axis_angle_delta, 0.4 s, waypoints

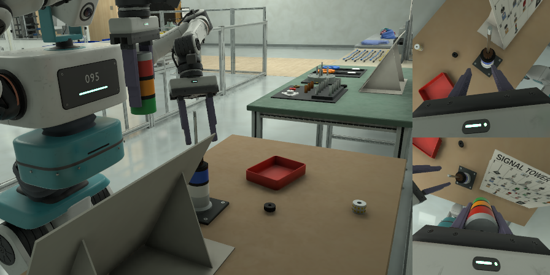R 347 -61 1089, 0 0 -100, 17 -99 0, 54. L 382 131 937, 31 -33 -89, -73 -68 0, 60. Base. Camera 837 -693 1265, -45 83 -33, 89 46 -4

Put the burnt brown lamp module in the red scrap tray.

right position: 0.0 -0.1 0.0; rotation: -0.82 0.53 -0.21 0.1; gripper: 4.4
left position: 0.7 -4.6 -1.2; rotation: -0.38 -0.23 -0.90 5.9
base: 0.0 0.0 0.0
